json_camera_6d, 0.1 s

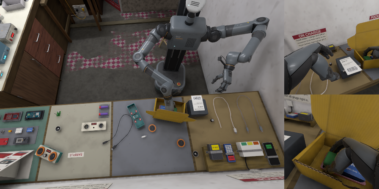R 259 132 1083, 45 45 77, -18 89 -41, 52, tips 17 13 124, 27 81 125, 6 81 124, -14 43 56. L 532 -59 967, -41 60 68, -9 -77 63, 65, tips 16 -6 124, 27 -87 125, 6 -87 125, -13 -40 66. Base. Camera 1097, -3 -37 -93
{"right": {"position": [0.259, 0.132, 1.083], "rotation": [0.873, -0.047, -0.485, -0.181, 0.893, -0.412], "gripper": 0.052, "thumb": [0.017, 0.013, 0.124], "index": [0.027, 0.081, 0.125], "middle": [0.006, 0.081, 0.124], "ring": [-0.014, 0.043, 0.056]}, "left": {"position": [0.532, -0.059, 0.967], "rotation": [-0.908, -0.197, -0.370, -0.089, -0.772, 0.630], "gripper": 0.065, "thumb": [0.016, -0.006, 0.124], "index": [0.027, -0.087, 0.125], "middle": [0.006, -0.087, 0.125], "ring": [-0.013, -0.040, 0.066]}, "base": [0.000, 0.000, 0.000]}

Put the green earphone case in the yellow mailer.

{"right": {"position": [0.259, 0.132, 1.083], "rotation": [0.873, -0.047, -0.486, -0.181, 0.892, -0.413], "gripper": 0.037, "thumb": [0.018, 0.021, 0.123], "index": [0.027, 0.077, 0.125], "middle": [0.005, 0.077, 0.124], "ring": [-0.013, 0.043, 0.056]}, "left": {"position": [0.531, -0.059, 0.967], "rotation": [-0.908, -0.197, -0.370, -0.089, -0.772, 0.630], "gripper": 0.065, "thumb": [0.017, -0.006, 0.124], "index": [0.027, -0.087, 0.125], "middle": [0.006, -0.087, 0.125], "ring": [-0.013, -0.040, 0.067]}, "base": [0.000, 0.000, -0.001]}
